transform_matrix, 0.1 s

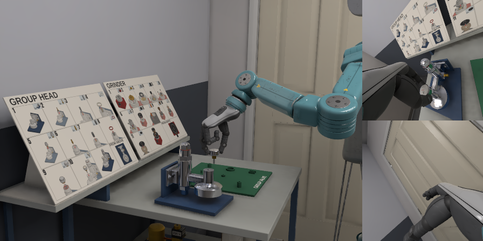R 311 -463 362, 94 33 -1, 32 -89 32, 96, tips 15 -12 123, 21 106 124, 4 106 125. L 373 556 168, 0 -1 -100, -54 -84 1, 15, tips 15 -26 124, 15 -68 125, 7 -44 63. Base. Camera -304 1555 485, 62 -76 -19, -78 -63 1
right matrix: -0.095 0.319 0.943 0.311 0.311 -0.891 0.332 -0.463 0.946 0.325 -0.014 0.362; gripper: 0.096; thumb: 0.015 -0.012 0.123; index: 0.021 0.106 0.124; middle: 0.004 0.106 0.125
left matrix: 0.842 -0.540 -0.005 0.373 -0.540 -0.842 -0.008 0.556 0.000 0.009 -1.000 0.168; gripper: 0.015; thumb: 0.015 -0.026 0.124; index: 0.015 -0.068 0.125; middle: 0.007 -0.044 0.063
base: 0.000 0.000 0.000

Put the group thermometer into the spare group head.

right matrix: -0.095 0.318 0.943 0.311 0.311 -0.891 0.332 -0.464 0.946 0.325 -0.014 0.362
left matrix: 0.837 -0.547 -0.004 0.373 -0.547 -0.837 0.004 0.581 -0.005 -0.002 -1.000 0.166; gripper: 0.000; thumb: 0.015 -0.034 0.122; index: 0.016 -0.060 0.123
